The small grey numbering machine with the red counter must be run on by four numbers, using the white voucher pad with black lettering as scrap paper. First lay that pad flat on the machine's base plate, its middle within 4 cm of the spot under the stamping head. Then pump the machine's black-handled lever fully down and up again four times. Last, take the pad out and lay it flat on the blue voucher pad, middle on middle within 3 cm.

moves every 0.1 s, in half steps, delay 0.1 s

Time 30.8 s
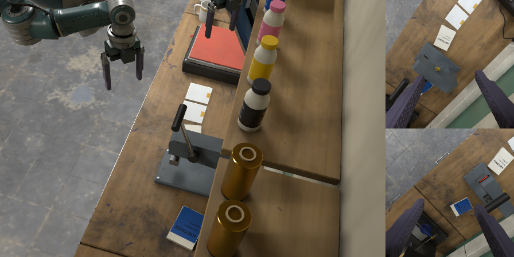C551 R471698450500600500586500551080e417648444 L540694508500600500586500551080e527648561

hold
R500502502
R500506506504502499500
R498516516512504501500
R497526526520506501500
R494536540529508501500
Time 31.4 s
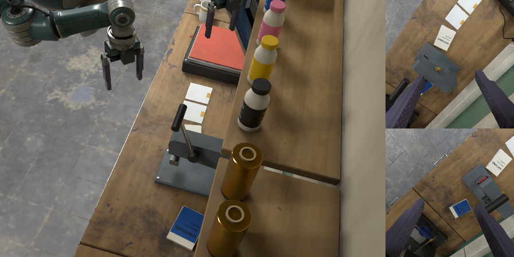C551 R471700451500600503587498550080e417650444 L540694508500600500586500551080e527648561

R493542552536512503500
R492546564542516505500
R492546572550520505500
R492546580556524506500
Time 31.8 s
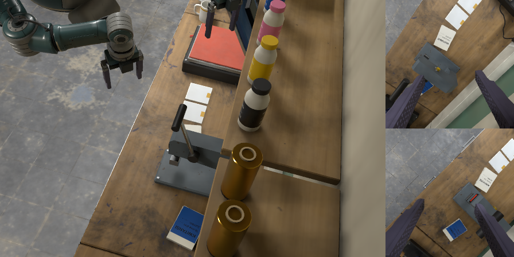C551 R470708462499596527591489541080e415658443 L540694508500600500586500551080e527648561

R492542589562528510500
R493536593565532511500
R493528591571536514500
R494520587574540519500
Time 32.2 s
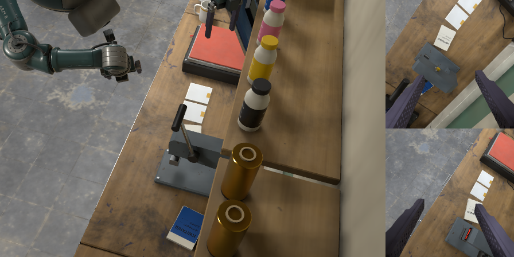C551 R468716479503576564597482516080e411673445 L540694508500600500586500551080e527648561

R498516580575544523500
R500514570574546527500
R501512560574548532500
R501514546573550535500e444564548
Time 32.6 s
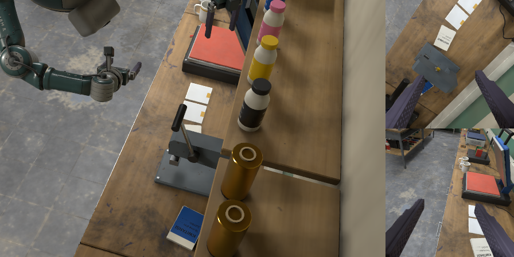C551 R468720496519536591598499480080e403689452 L540694508500600500586500551080e527648561

R502520533573550537500e441556551
R498530522570550541500e442550557
R494538515567548544500e440544563
R487546509565544546500
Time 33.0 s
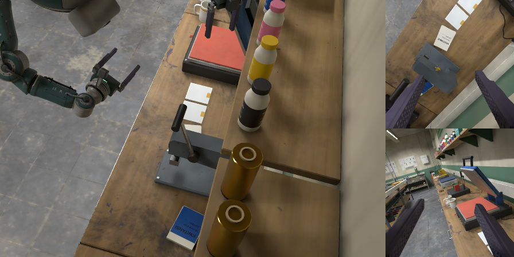C551 R468724503548497588581541457080e391701463 L540694508500600500586500551080e527648561

R482554506560542547500
R474560506554540545500
R467564506551536544500
R463566507547532541500
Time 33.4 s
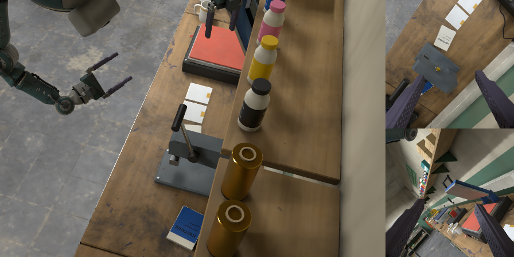C551 R464735505575483564548580464080e379707476 L540694508500600500586500551080e527648561

R460564510541528540500
R458558510536526536500
R460552512529522530500
R466544512525516525500
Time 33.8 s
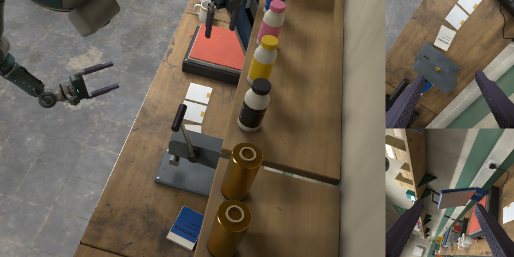C551 R456748507591491541517598485080e370708487 L540694508500600500586500551080e527648561

R470534511520512520500
R480524507513510514500
R488514505506506508500
R496504501
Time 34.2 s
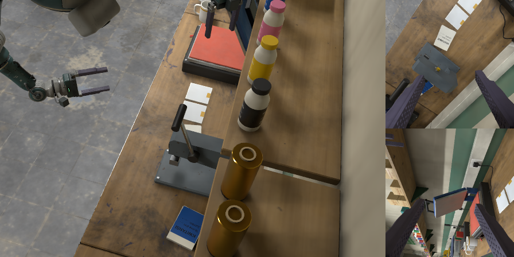C551 R450755509595499531501600499080e366707492 L540694508500600500586500551080e527648561

hold
hold
hold
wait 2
L497502495500502502500
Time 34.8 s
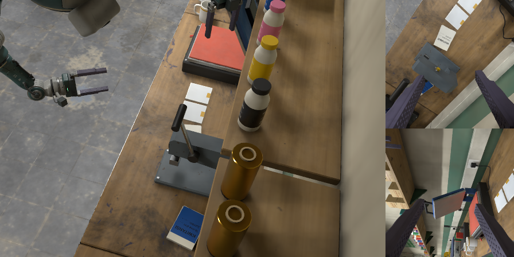C551 R449756509595500531500600500080e365707492 L540694508500600500586500551080e527648561

L494504492500504502500
L489506487499508504500
L486508484499510506500
Re500502500 L482510481498510508500e504512485
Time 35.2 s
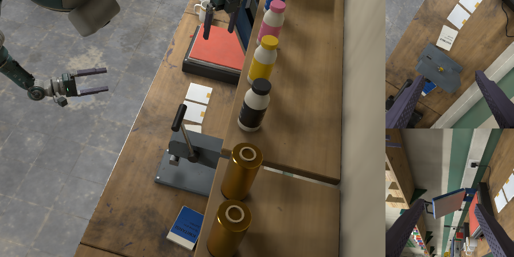C551 R449756509595500531500600500080e365707492 L538695506498600500588502547080e528648560

L479514478498512510500e504516483
Re498502500 L472518474497514514500e505520481
L468518471494516515500e501522480
L462522470494518517500e503522482
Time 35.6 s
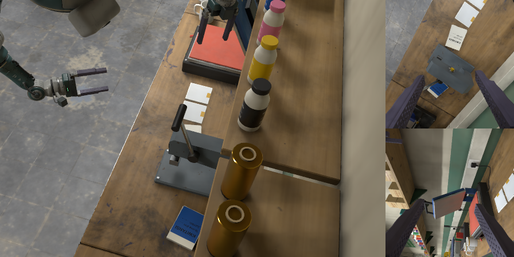C551 R449756509595500531500600500080e365707492 L533698501490599498592510539080e528651556

L458526471493518519500e501526482
L452526471492516523500e499538479
L447528472491516527500e497544481
L445530473489514528500e494546482
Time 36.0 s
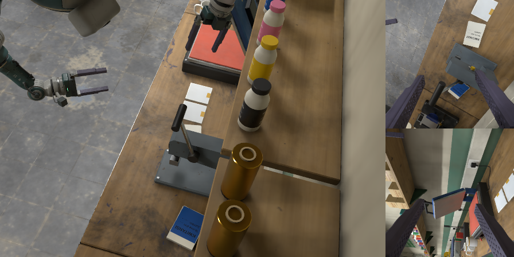C551 R449756509595500531500600500080e365707492 L524703495475597495593525527080e529657552

L444530475488512530500e492544492
L443530479488510532500e487552493
L443530481485506533500e484556498
L445528488485502535500e480556505
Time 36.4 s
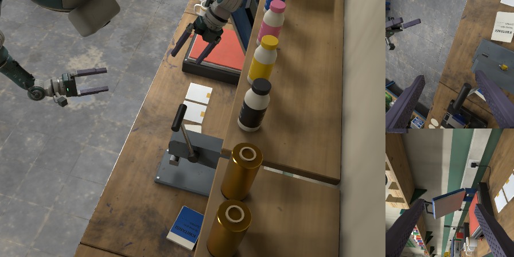C551 R449756509595500531500600500080e365707492 L513710491454588490587547516080e527666549

L450526493484498537500e476556512
L455526497487494536500e471556517
L462526503487490536500e467554523
L469526507487486534500e464550528
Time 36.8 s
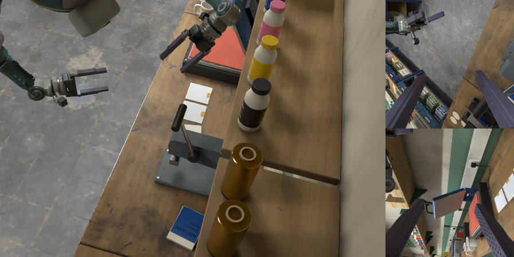C551 R449756509595500531500600500080e365707492 L503715489434572481572569512080e522678551

L476524512488482532500e460546533
L483524518491480529500e458540537
L490526524492478525500e457536538
L495526528493476521500e458528541
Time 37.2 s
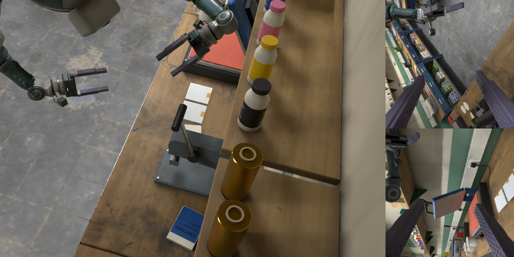C551 R449756509595500531500600500080e365707492 L498720492423554466553584513080e514688558

L500526531495476519500e458522541
L504524534497476518500e461516539
L505522536498476514500e463512538
L507520537499478510500e464508536
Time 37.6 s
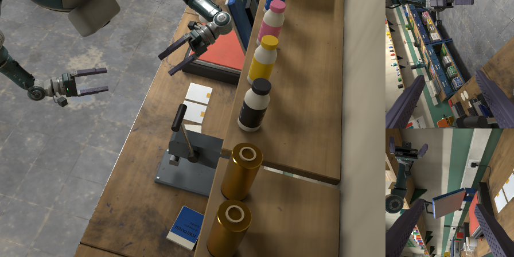C551 R449756509595500531500600500080e365707492 L499725499424542450538591518080e506692566

L507518535500480508500
L507516531500482506500
L507514529503484505500
L506512524503488503500
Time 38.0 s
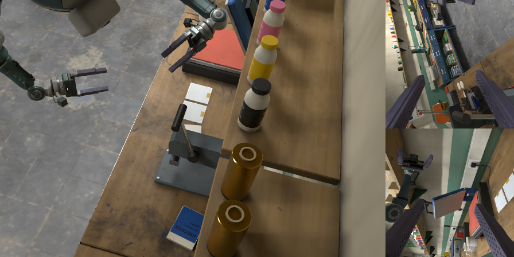C551 R449756509595500531500600500080e365707492 L500729506430538440530593523080e499694573

L504508517501492502500
L501504511
L501502504
L501500502500500500500
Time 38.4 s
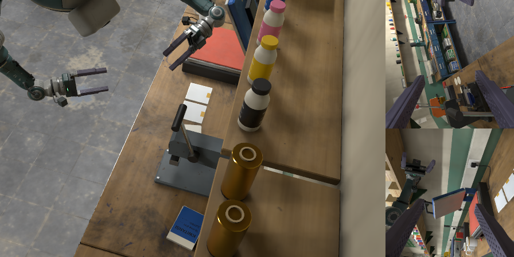C551 R449756509595500531500600500080e365707492 L501730509433537436527593526080e496693576

L500500500
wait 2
R500502500
R500506500e500506494 L500506500e498508500
R500514500e498514493 L500514500e498516500
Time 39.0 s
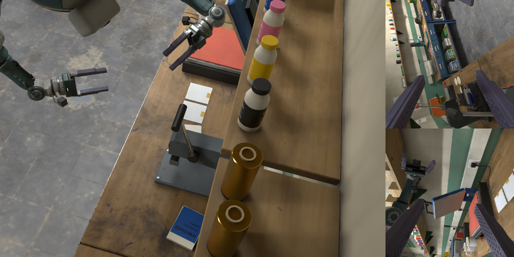C551 R449756509595500531500600500080e366707492 L501730509433537436527593526080e496693576

R500522500e497522497 L500522500e498524500
R500530500e498530500 L500530500e500530500
R500538500e498538500 L500538500e500538500
R500546500e502544500 L500546500e500544500
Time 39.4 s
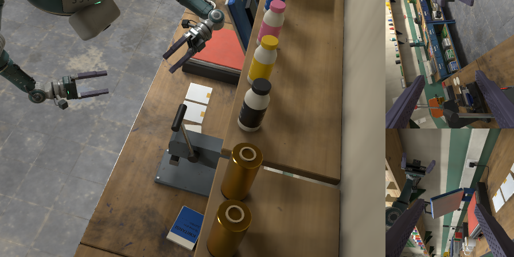C551 R449760509595500531500600500080e366711492 L501735509433537436527593525080e496698576

R500552500e508548502 L500550500e500546498
R500556500e512548501 L500554500e499548496
R500552500e508546500 L500552500e499546498
R500546500e502544500 L500546500e500544500
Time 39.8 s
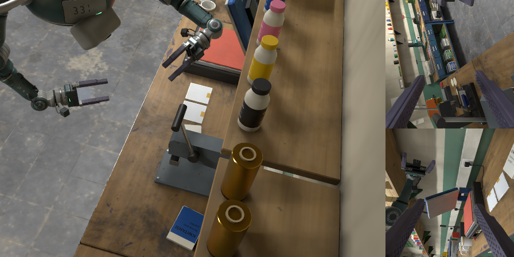C551 R449770509595500531500600500080e367721492 L501745509433537436527593525080e496707576

R500544500e498544501 L500544500e500544500
R500544500e498544500 L500544500e500544500
R500544500e500544500 L500544500e500544500
R500542500e498544500 L500542500e500544500
